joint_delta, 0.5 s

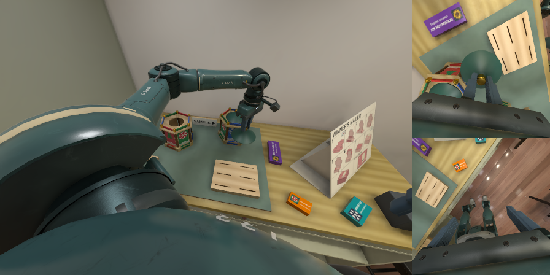R joints 119 41 -88 119 -60 97 -99, 330 -126 398, 0 0 -100, 0 -100 0, 110. L joints 87 49 -89 84 -92 88 123, 526 294 207, 0 0 -100, -100 3 0, 20. Torso joints 482. Base. Head 48 44. Camera 84 61 594, 48 54 -69, 74 -67 0

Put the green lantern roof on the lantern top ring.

L556651538567532587416480 B500500500
